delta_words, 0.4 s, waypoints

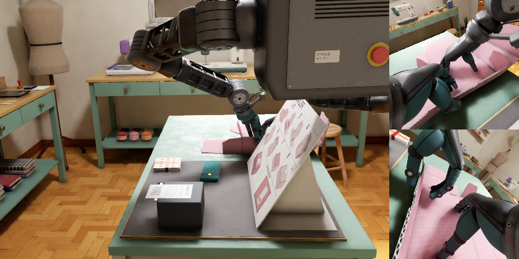R 288 528 1440, -3 100 3, -81 -4 58, 96, tips 16 -16 122, 21 101 126, 5 97 123, -13 105 122. L 222 489 1359, 26 94 -23, -23 -17 -96, 31, tips 14 -23 124, 22 -69 126, 4 -69 125, -12 -68 121. Base. Camera 1362, -1 31 95, 100 3 0

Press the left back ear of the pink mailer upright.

R right 6 down 24 near 8 tipnear 1 tipright 1t499512504i500504499m497514503r500499500 L left 6 up 62 away 13 tipaway 2 cw 5 tipleft 1 open 5t501501500i500496500m500496500r500496500 B500500500
